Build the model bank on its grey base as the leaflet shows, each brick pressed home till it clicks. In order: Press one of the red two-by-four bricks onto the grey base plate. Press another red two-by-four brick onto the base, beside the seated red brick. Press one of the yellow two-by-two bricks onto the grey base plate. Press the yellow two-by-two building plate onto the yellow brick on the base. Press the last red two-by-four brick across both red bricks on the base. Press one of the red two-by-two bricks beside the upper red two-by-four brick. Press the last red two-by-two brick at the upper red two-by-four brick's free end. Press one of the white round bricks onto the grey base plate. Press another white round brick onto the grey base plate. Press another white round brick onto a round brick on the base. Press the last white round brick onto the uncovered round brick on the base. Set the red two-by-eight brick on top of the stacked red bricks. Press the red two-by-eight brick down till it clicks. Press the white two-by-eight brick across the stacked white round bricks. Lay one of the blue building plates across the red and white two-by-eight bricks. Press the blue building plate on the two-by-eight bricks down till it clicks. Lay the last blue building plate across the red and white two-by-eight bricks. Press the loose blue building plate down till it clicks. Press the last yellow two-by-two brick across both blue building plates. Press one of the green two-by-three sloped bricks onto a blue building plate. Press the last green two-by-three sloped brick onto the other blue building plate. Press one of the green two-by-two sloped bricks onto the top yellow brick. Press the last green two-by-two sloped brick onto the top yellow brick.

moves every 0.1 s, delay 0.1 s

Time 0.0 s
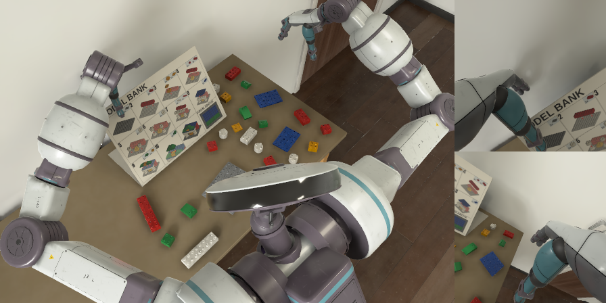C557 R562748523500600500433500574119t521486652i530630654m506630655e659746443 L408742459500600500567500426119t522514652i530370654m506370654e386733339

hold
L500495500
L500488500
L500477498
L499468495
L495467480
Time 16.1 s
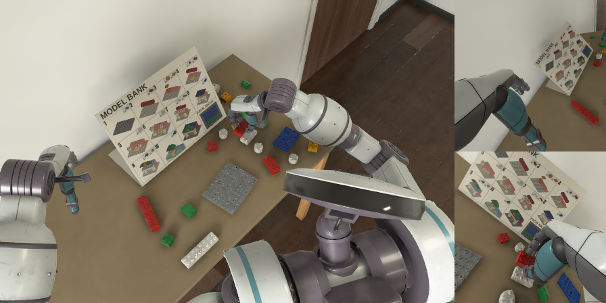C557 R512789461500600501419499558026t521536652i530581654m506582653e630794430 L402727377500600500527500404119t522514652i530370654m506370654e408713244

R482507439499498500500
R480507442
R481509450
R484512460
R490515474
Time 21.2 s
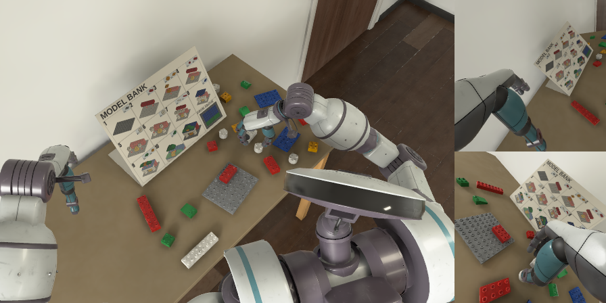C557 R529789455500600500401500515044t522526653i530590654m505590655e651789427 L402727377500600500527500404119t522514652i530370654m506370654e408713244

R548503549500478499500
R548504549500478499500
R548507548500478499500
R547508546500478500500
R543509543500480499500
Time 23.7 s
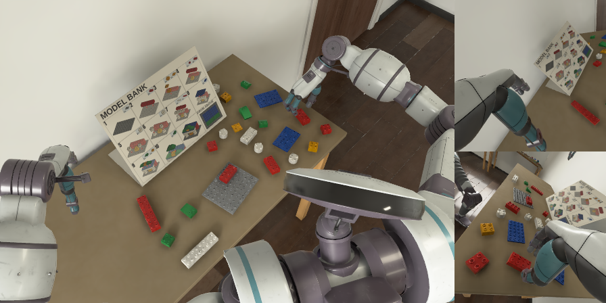C557 R569797495500600500412500453044t522526653i530591654m505590655e671747435 L402727377500600500527500404119t522514652i530370654m506370654e408713244

Re503470503
Re502471503
R500499500e502470502
Re499471503
Re498471502
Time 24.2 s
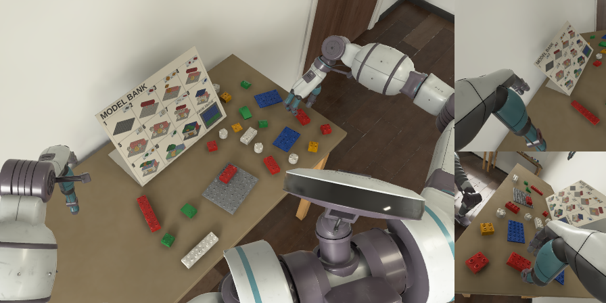C557 R569797495500600500412500453044t522526653i530591654m505590655e672732437 L402727377500600500527500404119t522514652i530370654m506370654e408713244

Re497471502
Re496471502
R500501499e495472502
Re493471502
Re491470502
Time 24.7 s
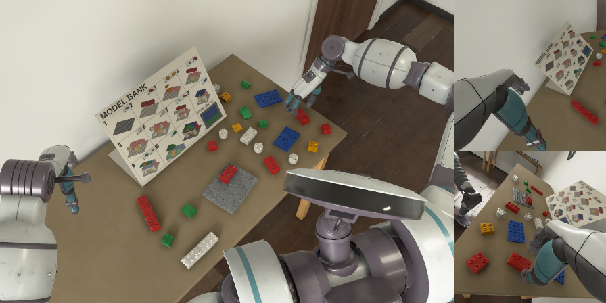C557 R569797495500600500412500453044t522526653i530591654m505590655e670717437 L402727377500600500527500404119t522514652i530370654m506370654e408713244

Re490470502
Re488472502
Re487473502
Re487474502
hold
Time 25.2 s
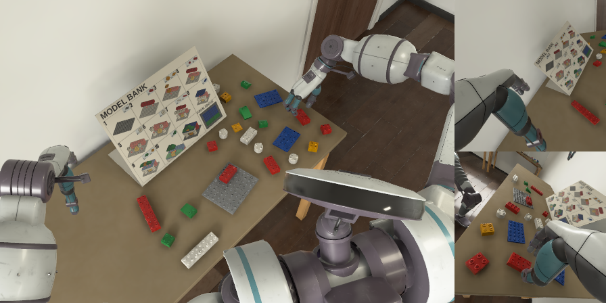C557 R569797495500600500412500453044t522526653i530591654m505590655e666707438 L402727377500600500527500404119t522514652i530370654m506370654e408713244

hold
R500501499
hold
hold
R503504496e505506499
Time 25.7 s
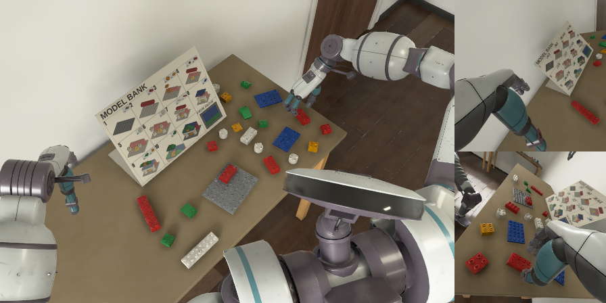C557 R569797495500600500412500453044t522526653i530591654m505590655e665703438 L402727377500600500527500404119t522514652i530370654m506370654e408713244

R505509493e512514497
R507514491e513520498
R505513494t500503500i500499500m501498500e512520497 Le500499500
R503513495t500506500i500496500m501494500e509518498
R500508498t500509500i500492500m500491500e505512499
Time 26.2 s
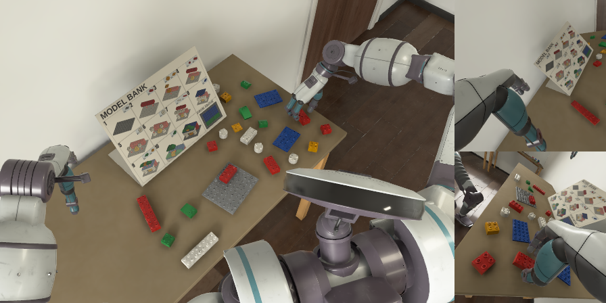C557 R571802492500600500412500453041t522528653i530590654m506589655e670711437 L402727377500600500527500404119t522514652i530370654m506370654e408713244

Ri500490500e502508500
R500501500i500491500m500495500
Rt500500499i500501500m500499499
Rt501512497i500496498m500496498
Rt502523493i500489496m500493497
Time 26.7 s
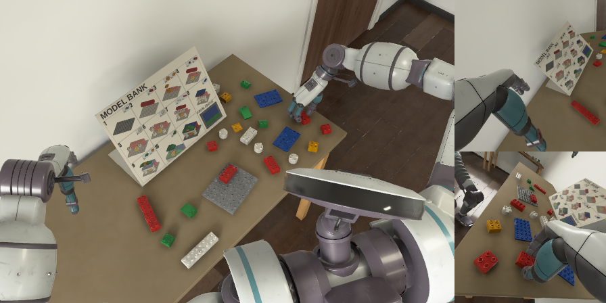C557 R572803491500600500412500453029t522532653i530582655m506582655e671713437 L402727376500600500527500404119t522514652i530370654m506370654e408713244

Rt503529491i500483495m501490497
hold
R500496500t502527491i499483495
R500489500m500490496e504502498
R501480497e509501495
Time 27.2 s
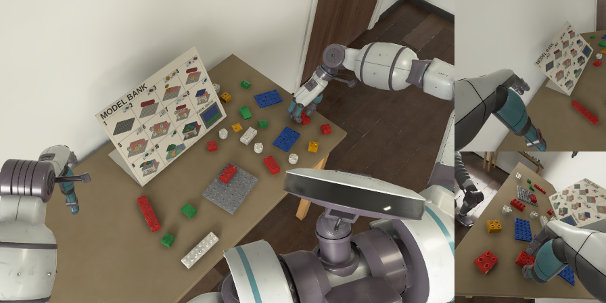C557 R571803491500600500412500453026t522536653i530582654m506581655e671713436 L402727377500600500527500404119t522514652i530370654m506370654e408713244

R503473490
R506473475
R509482456e530490479
R511491442e536492474
R510493436e535493473
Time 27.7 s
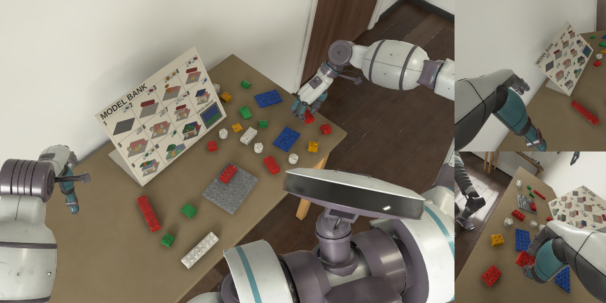C557 R573793482500600501412500453025t522536653i530582654m506581654e679711431 L402727377500600500527500404119t522514652i530370654m506370654e408713244

R507495434e532497474
R503494434e529498475
R499494434e523500479
R494494434e518501483
R487496436e512508490
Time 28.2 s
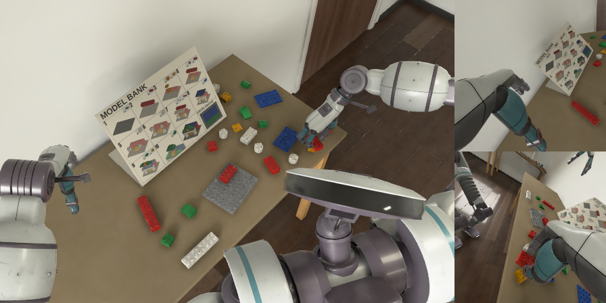C557 R576789446500600501412501453025t522536653i530582654m506581654e697709416 L402727377500600500527500404119t522514652i530370654m506370654e408713244

R480497438499501500500e504504497
R471497443499506500500
R462498448499514500500
R456498457499519501500e472478519
R455500468499519501500e465473524
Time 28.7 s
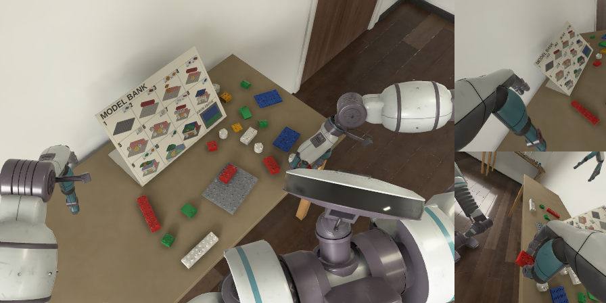C557 R562788418501600501407501464025t522536653i530582654m506581654e692705420 L402727377500600500527500404119t522514652i530370654m506370654e408713244

R456500478499517501500e458478527
R454502484500517501500e457499531
R450503489500518501500e453514534
R446504494500520501500e447519536
R440504498500522501500e436513536
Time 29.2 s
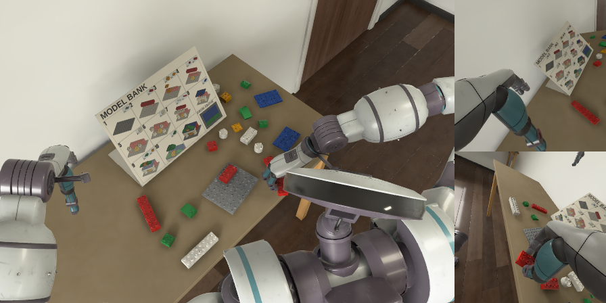C557 R539788408501600500400501495025t522536653i530582654m506581654e669703436 L402727376500600500527500404119t522514652i530370654m506370654e408713244

R434502502501523501500e425511534 Le500500499
R432505505501524501500e420515530 Le500502500
R432505510501524501500e421514524
R435506513501523501500e422515517
R442507513501521501500e431513511
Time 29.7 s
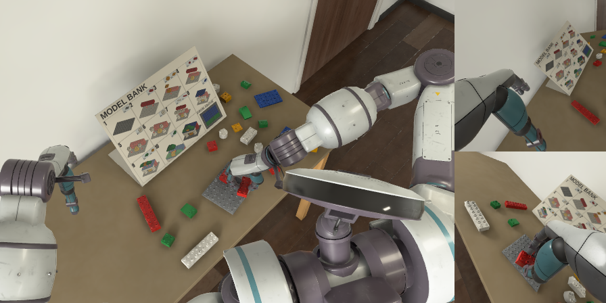C557 R507790410502600499406502534025t522536653i530582654m506581654e631708449 L402727377500600500527500404119t522514652i530370654m506370654e408713244

R455514510501517501500e446515507
R470519508502511501500
R485521505501506501500
R495517503501502501500
R500510502
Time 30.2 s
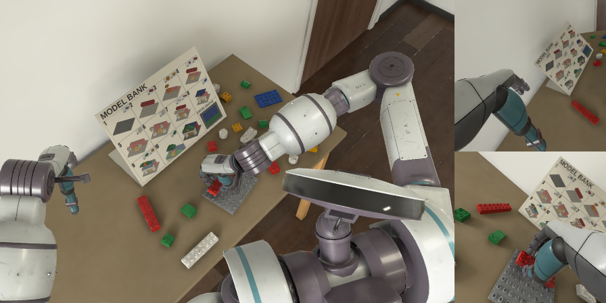C557 R491798413501600499415501553025t522536653i530582654m506581654e614716452 L402727377500600500527500404119t522514652i530370654m506370654e408713244

hold
hold
R500502501
R500503503
R501504503
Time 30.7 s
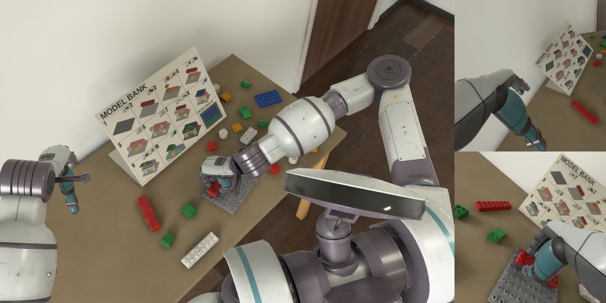C557 R491800414500600500415500552025t522536653i530582654m506581654e614717452 L402727376500600500527500404119t522514652i530370654m506370654e408713244

R501504502
R500504500
R500504500
hold
hold
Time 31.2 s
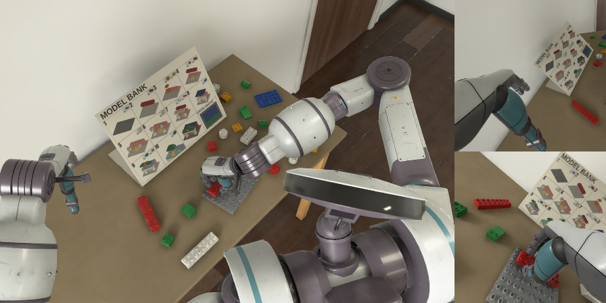C557 R491801415500600500415500552025t522536653i530582654m506581654e615718452 L402727376500600500527500404119t522514652i530370654m506370654e408713244

R500504500t501526491
R500506500
R500508500e497502500
R500510500
R500512500
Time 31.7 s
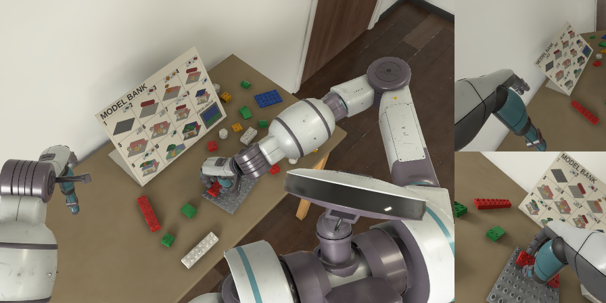C557 R491802415500600500415500553025t522536652i529582654m506581654e614718452 L402727376500600500527500404119t522514652i530370654m506370654e408713244

R500513501
R501512501t503528491
hold
hold
hold
R500506500t502521494i500488497m500493498
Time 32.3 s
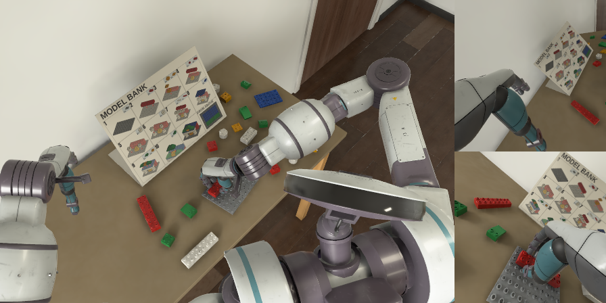C557 R491803415500600500415499553025t522535652i529581654m506580653e614719452 L402727376500600500527500404119t522514652i530370654m506370654e408713244

R500502500t500507498i500496499m500498499
R500501500t500499500i499500500m501500500
Ri500501500m500501500
hold
Rt500500499i500501500m500501500
Rt500499500i500502500m500502500
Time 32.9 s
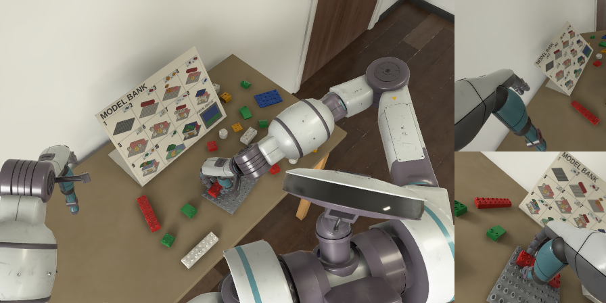C557 R491803415500600500415500552030t522533652i529583654m506583654e614719452 L402727376500600500527500404119t522514652i530370654m506370654e408713244

R500497500
R500489501
R503480503t500499500m500501500e505483498
R509474505500499500500m500502500e513478497
R521475511500498500500t500495500i500504500m500505500e530478496
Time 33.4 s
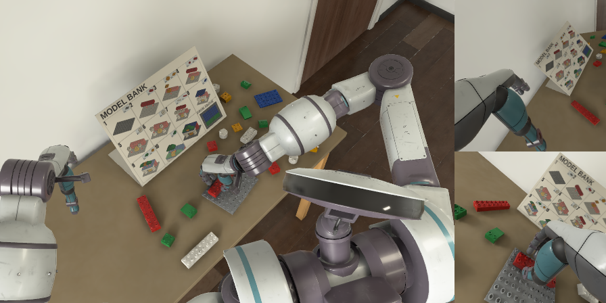C557 R492796416500600500415500552033t521531653i529585654m506585654e617714451 L402727377500600500527500404119t522514652i530370654m506370654e408713244

R536482519500496500500t500495501i501505501m500505501e550484494
R549488526500495500500e565490490
R555492529499494500500i500502500m500502500e573494486 Le500501501
R555492530500494500500t500499500e573495481
R555495530500494500500e571496477
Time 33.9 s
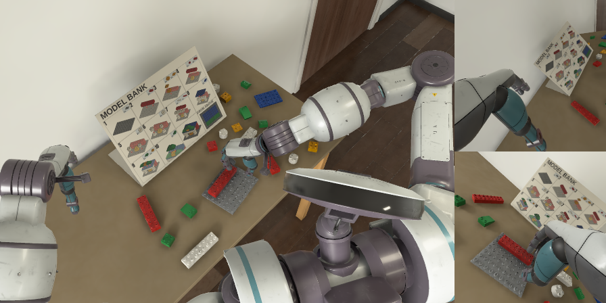C557 R515789428500600500411500545043t521526653i530590654m506590654e648708445 L402727377500600500527500404119t522514652i530370654m506370654e408713244

R555498529500494499500e568496473 Le499501501
R556500530499494499500e564498470
R556502530499495499500e560502468 Le499503501
R555502531500495500500e557504466
R555503530500494500500e550507466
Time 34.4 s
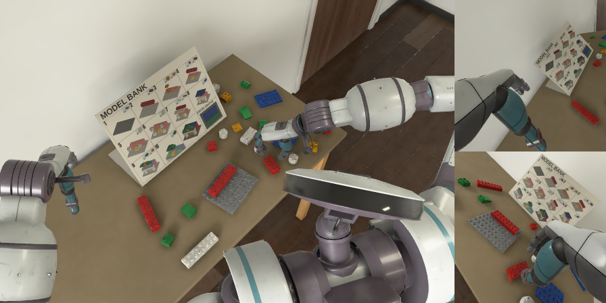C557 R543789442500600501407500535044t521526653i529590654m506590654e680708430 L402727377500600500527500404119t522514652i530370654m506370654e408713244

R555507529500494499500e545510467
R553507529500494499500e540511468
R552510528500495499500e534512470
R546510525500495499500e528511474
R538508521500496500500
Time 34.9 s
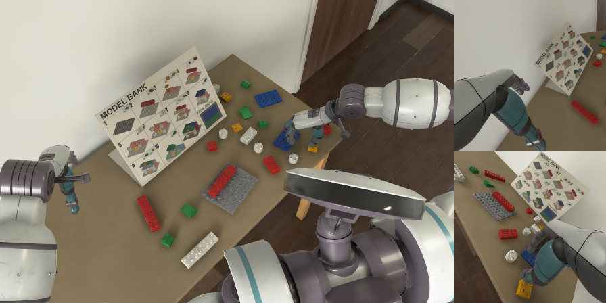C557 R570793456500600501404500526044t521526653i529590654m506590654e700714414 L402727377500600500527500404119t522514652i530370654m506370654e408713244

R528509515500497499500
R518510510
R509508505500499499500
R503504502
hold
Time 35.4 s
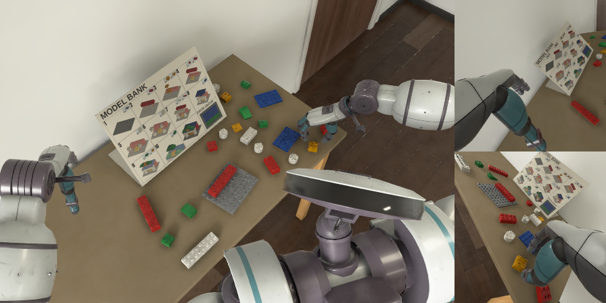C557 R578797461500600500403500523044t521526653i529590654m506590654e704718410 L402727377500600500527500404119t522514652i530370654m506370654e408713244

hold
R499504495
R499509491
R498514490
R498515492t500502500i500499500m500499500
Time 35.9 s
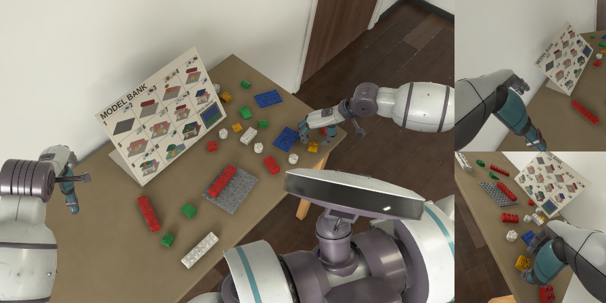C557 R578800458501600501403500523044t521526653i529590654m506590654e704719410 L402727377500600500527500404119t522514652i530370654m506370654e408713244

R499512495t500506500i500495500m500495500
R500508498t500509500i500492500m500492500e499500501
R500504500t500511500i500490500m500490500e499498501
Rt500502500i500499500m500499500
Rt501510497i500494498m500498499
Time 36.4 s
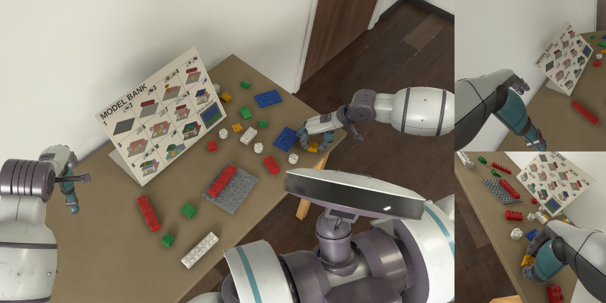C557 R577803457500600501403500523028t521534654i529582655m506582655e704719410 L402727377500600500527500404119t522514652i530370654m506370654e408713244

Rt502521493i500488496m500495497
Rt503527491i500483495m501491497
hold
Rt502526492i500482495m501490497
R500496500m500490497
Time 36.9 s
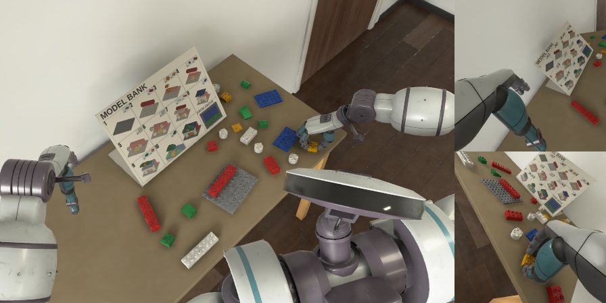C557 R577803457501600501403500523026t522536653i530582654m506583654e704719410 L402727377500600500527500404119t522514652i530370654m506370654e408713244

R500489500
R498480499500499500500
R493472496500497500500
R481471489500491500500e490488509
R465477479500482500500e477487523
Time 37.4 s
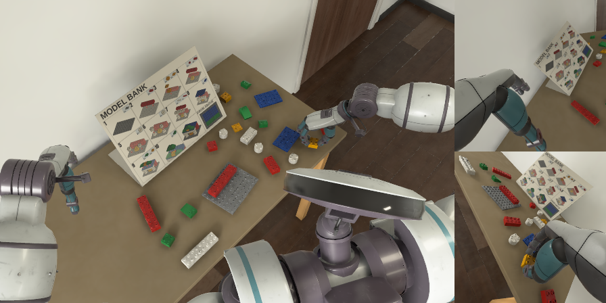C557 R575793455500600501402500518026t521536653i530582654m506582654e703716411 L402727377500600500527500404119t522514652i530370654m506370654e408713244

R452485472499476500500e465488534
R447491468499474500500e456491539
R445492467499473500500e452492540
R445494466500473500500e446494541
R445496467500473500500e441498539
